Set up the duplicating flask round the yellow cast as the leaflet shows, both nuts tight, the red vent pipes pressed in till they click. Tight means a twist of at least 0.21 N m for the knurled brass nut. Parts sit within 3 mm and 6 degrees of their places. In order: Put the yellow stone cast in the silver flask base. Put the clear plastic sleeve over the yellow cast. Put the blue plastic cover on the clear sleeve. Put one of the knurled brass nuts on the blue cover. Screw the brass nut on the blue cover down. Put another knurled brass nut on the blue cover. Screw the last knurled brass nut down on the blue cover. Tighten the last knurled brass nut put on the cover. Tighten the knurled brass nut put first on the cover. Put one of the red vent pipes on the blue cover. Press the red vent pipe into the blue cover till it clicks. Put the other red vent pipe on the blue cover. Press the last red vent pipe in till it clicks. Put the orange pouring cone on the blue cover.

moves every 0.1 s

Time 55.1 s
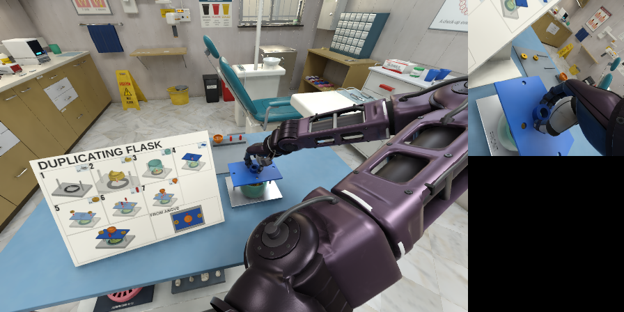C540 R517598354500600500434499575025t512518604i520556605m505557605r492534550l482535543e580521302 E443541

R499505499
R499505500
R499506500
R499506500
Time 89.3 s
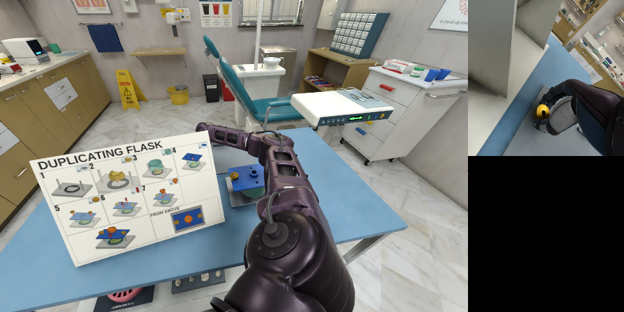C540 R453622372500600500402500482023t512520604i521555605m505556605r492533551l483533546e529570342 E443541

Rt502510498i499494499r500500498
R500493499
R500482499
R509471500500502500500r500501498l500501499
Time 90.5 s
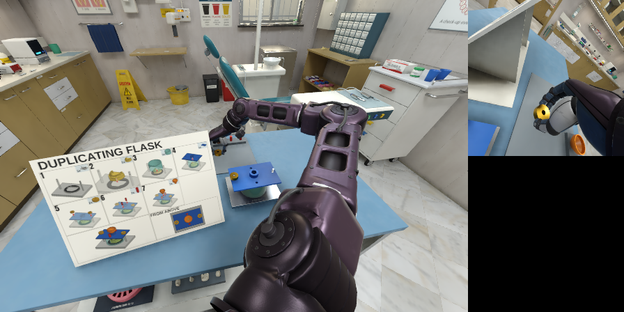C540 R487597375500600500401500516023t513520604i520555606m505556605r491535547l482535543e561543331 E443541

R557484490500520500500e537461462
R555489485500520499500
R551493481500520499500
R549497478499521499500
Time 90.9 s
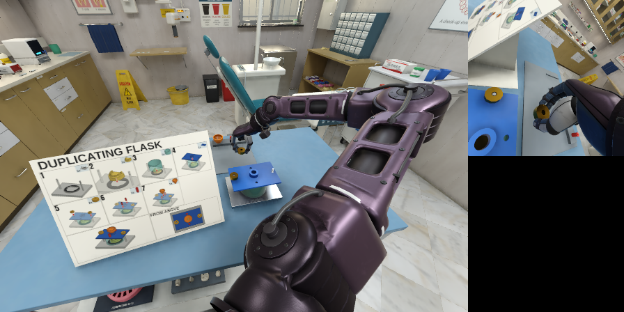C540 R506592371500600500408500539023t513520605i520555606m505556605r491535547l482535543e574528315 E443541

R548499477499521500500
R547500477500521500500
R546500478500520500500
R537504481499516499500
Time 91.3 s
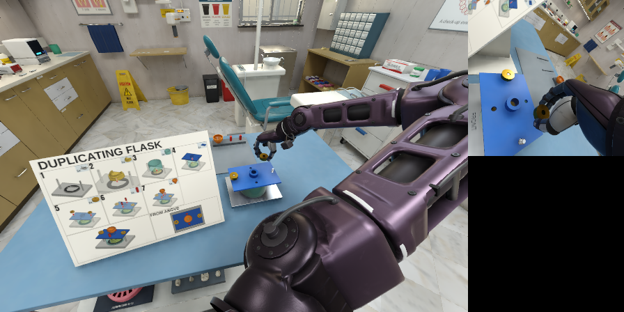C540 R528592361499600500425499566023t513520605i520555606m505556605r491535547l482535543e580518298 E443541

R525510487499511499500
R512513494499506499500t501511498i499493498r500501500
R504508498t500509498i499494498m500496499
hold
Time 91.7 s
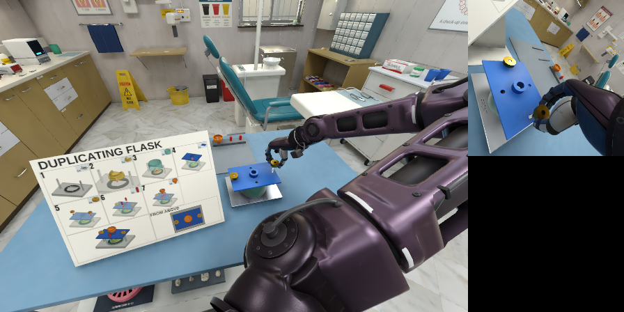C540 R535596358500600499433500574023t513519605i520555606m505556605r491536547l482535543e581515294 E443541

Rt501510498
hold
hold
hold
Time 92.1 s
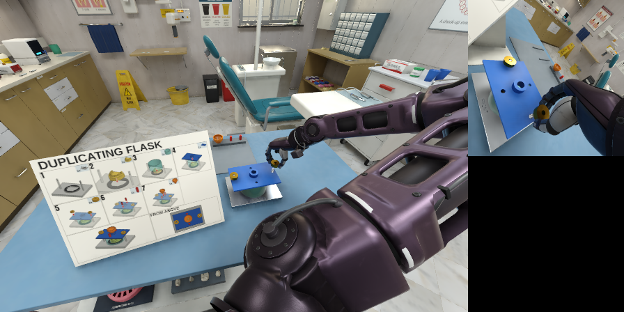C540 R536596358500600499432501574024t513519605i520555605m506556605r491536547l482535543e581515294 E443541

hold
hold
R497500500
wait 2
R498500500
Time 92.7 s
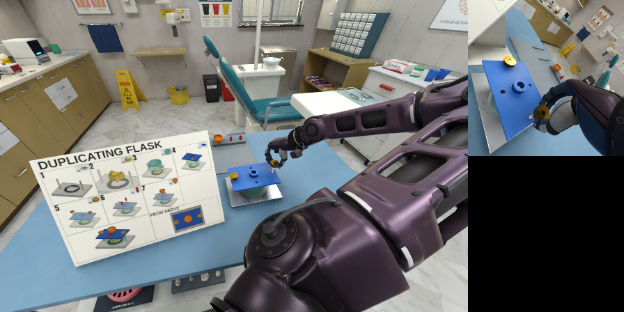C540 R535596358500600499432501574024t513519605i520555605m506556605r491536547l482535543e581515295 E443541

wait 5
R499500499501500500500
R498502499
R498504499
R498506499
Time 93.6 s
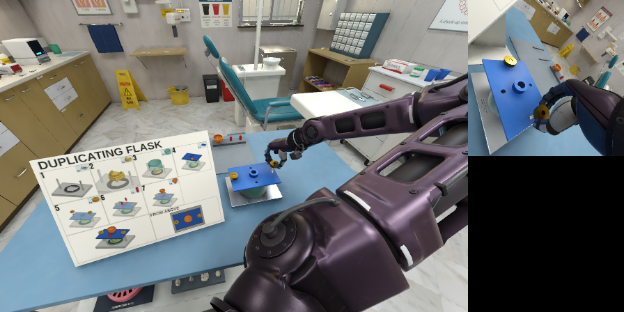C540 R535597358500600500432500574024t513519605i520555605m506556605r491536547l482535543e580515295 E443541

R498506500
R498505500
R498505499
R498505499
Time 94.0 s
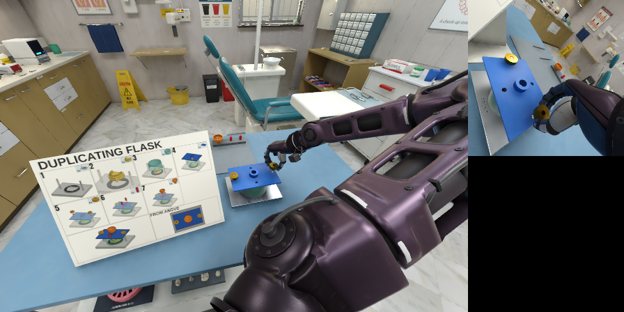C540 R535599358500600500432500574024t513519605i520555605m506556605r491536547l482535543e580515297 E443541

R499505499
R499505500
R499505500
R498505500
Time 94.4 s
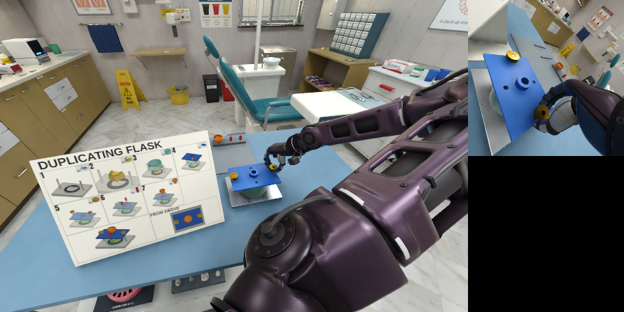C540 R535601358500600500432500574024t513519605i520555605m506556605r491536547l482535543e579516298 E443541

R498504499
hold
hold
R499500500t501509498i499496499
R499499500t500503500i500499500m500499500
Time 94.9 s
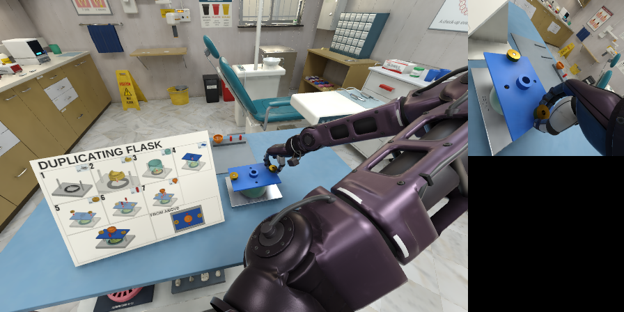C540 R535602358500600500432500574024t513519605i520555605m506556605r491536547l482535543e579516299 E443541

R500499502t500499500i500501500m500501500
R501499504t500497500i500503500m500503500e501502501
R501500506t500495500i500505500m500505500e501504503
R500500508t499485499i500519499m500516500r500499504l500500502e501506504
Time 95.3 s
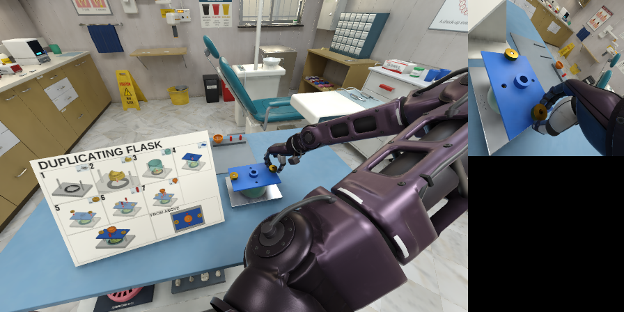C540 R535602359500600500432500574030t513515605i520558605m506559605r491536547l482535543e579516299 E443541

R498500509t499487499i500516499r500499503l500499503e502508505
R497499509t500493500i499511500r500498505l501498505
R497499508t500499500r500500503l500499503
R496500507r500501503l500500503
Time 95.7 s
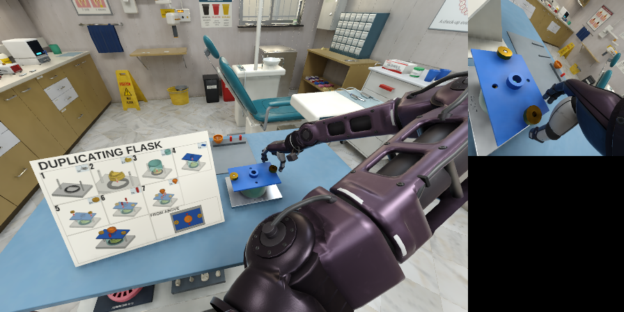C540 R535602363500600500432500574056t513504605i520574605m506573605r491534552l482533547e579519301 E443541

R497500505t500501500i500499500r500500502l500500501
Rr500500502l501499502
Rl501500501
Rr500500501l500500501
Rr500499501l500500501
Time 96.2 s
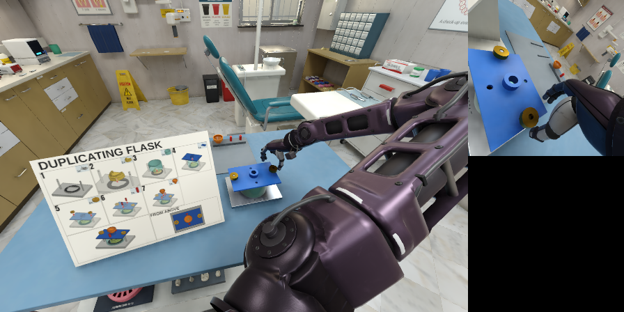C540 R535602364500600500432500574055t513505605i520573605m506573605r491534555l482533550e579519302 E443541

hold
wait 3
R492499494
R486499490501501500500
R483499488
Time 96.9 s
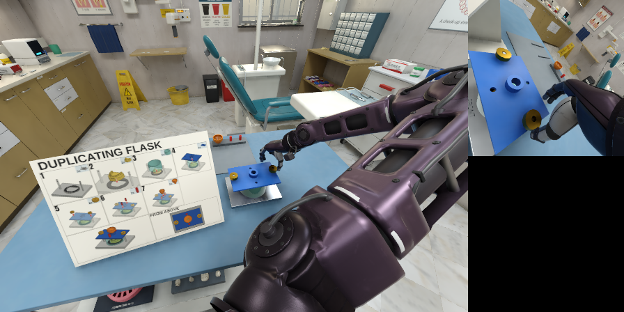C540 R532602363500600500433500574056t509504604i520573605m506573605r491534555l482533550e576516303 E443541

R483500489
R484500496t506505501
R486500504t506508501
R488500510t504509501
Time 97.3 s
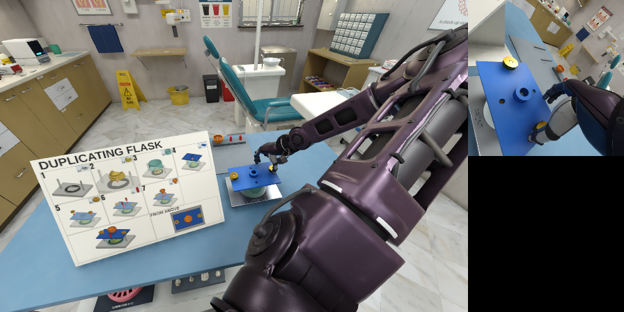C540 R528602361500600501433500574060t514500604i520573605m506573605r491534555l482533550e569509308 E443541

R491500512t501510500
R498500512t498510500
R505500512t495508500
R511499512t493505500
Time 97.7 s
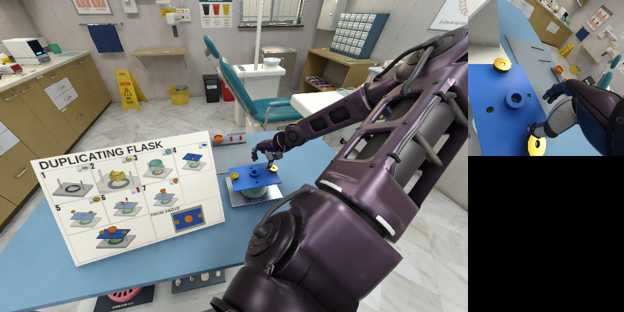C540 R526602364500600500433500574052t520508604i520573605m506573605r491534555l482533550e571512309 E443541

R513500510t491501500
R512501502t490496500
R511501494t492492500
R509501489t494490500
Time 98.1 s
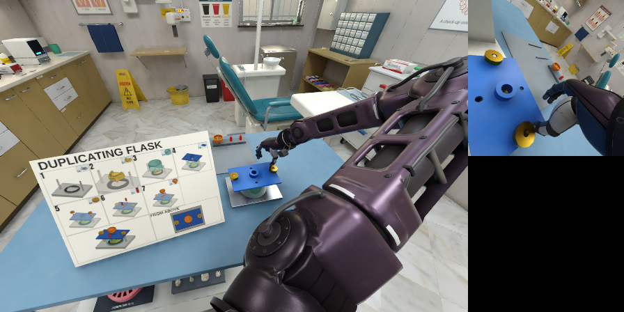C541 R531602367500600501433499574044t511516604i520573605m506573605r491534555l482533550e576517306 E443541

R507501487t497487500
R501500486t501486500
R494500487t504488500
R488500488t507492500
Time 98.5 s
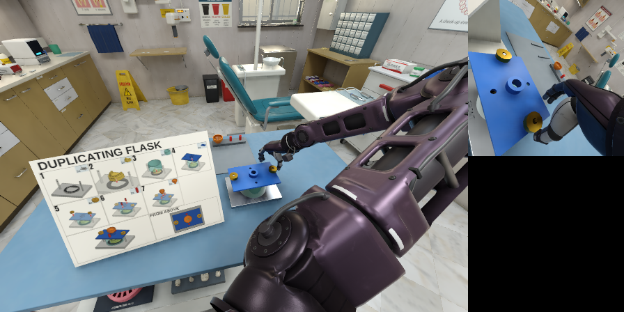C540 R532602362500600501433499574058t505502604i520573605m506573605r491534555l482533550e576515304 E443541

R486500490t508497500
R486499497t508501500
R487500504t506503500
R489500509t503504501
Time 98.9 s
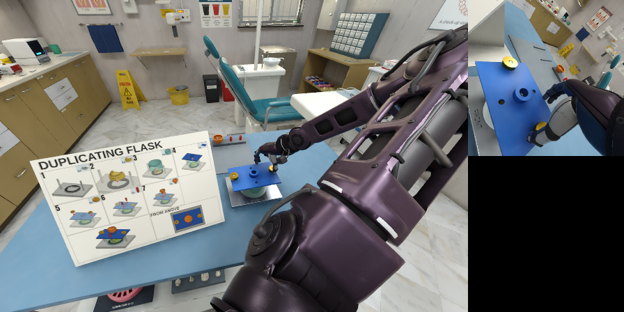C540 R528602361500600501433500574061t515499604i520573605m506573605r491534555l482533550e569509308 E443541

R491500511t501505501
R498500512t498507501
R505500511t495508500
R511500512t493508500
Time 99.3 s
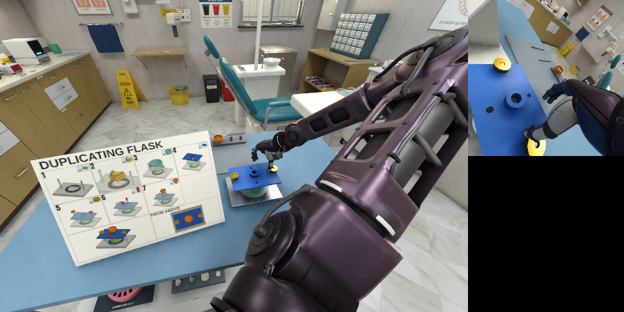C540 R527602365500600500433499575058t524502604i520573605m506573605r491534555l482533550e571512309 E443541

R513501510t491507500
R514501505t486503501
R513501496t485496501
R511501489t484491500
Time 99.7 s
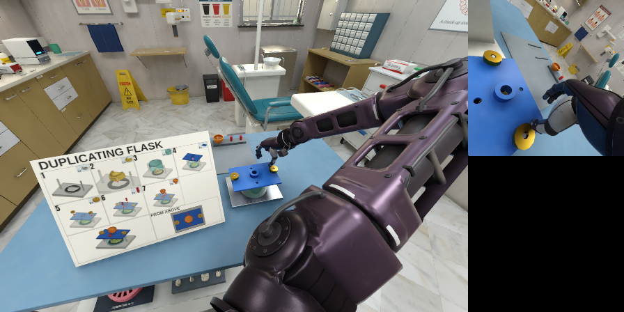C540 R530602367499600501434499575043t519517604i520573605m506573605r491534555l482533550e576518306 E443541

R508501485t488487500
R501501485t494484499
R494500486t500487499
R488500488t504492500
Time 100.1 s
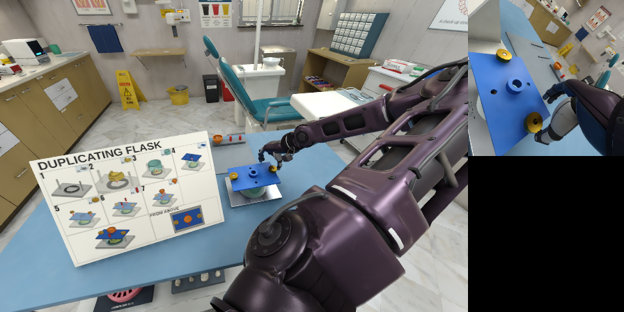C540 R532602363500600501433499574057t503503603i520573605m506573605r491534555l482533550e576515304 E443541

R486500491t506496500
R486500497t508500501
R487500503t509503501
R488500509t508506501
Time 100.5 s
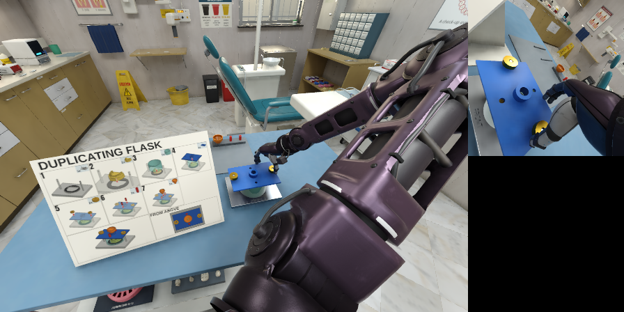C540 R528602361500600501433500574064t510496604i520573605m506573605r491534555l482533550e569509308 E443541

R490500512t505508501
R497501513500500500500t501510500
R505501513t497510500
R511500512t494509500
